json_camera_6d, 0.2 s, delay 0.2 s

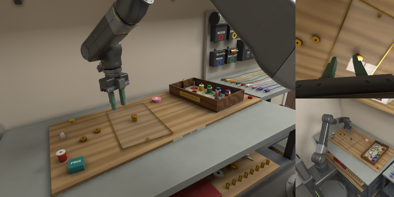R -119 25 695, 9 92 38, 63 -35 69, 39. Base. Camera 381, -9 -92 -38
{"arm": {"position": [-0.119, 0.025, 0.695], "rotation": [-0.770, -0.174, 0.614, 0.631, -0.348, 0.693], "gripper": 0.039}, "base": [0.000, 0.000, 0.000]}

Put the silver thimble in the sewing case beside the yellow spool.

{"arm": {"position": [-0.229, 0.049, 0.668], "rotation": [-0.771, -0.177, 0.612, 0.631, -0.345, 0.695], "gripper": 0.039}, "base": [0.000, 0.000, 0.000]}
